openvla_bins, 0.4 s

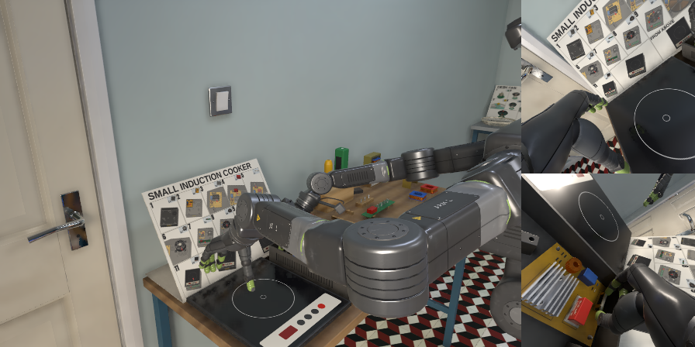R 81 228 1169, -15 87 47, -72 23 -65, 19, tips 16 23 124, 15 70 126, 6 45 62, -11 43 56, -22 42 51. L -62 229 868, 2 95 32, 70 22 -68, 96, tips 15 12 123, 21 -106 124, 4 -106 125, -13 -107 122, -28 -104 102. Base. Camera 627, -2 -95 -32

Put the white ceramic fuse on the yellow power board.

129 119 126 128 128 128 52 128 128 128 128 128 128 128 128 128 128 128 128 128 128 128 128 128 128 128 128 128 255 128 128 128 128 128 128 128 128 128 128 128 128 128 128 128 128 128 128
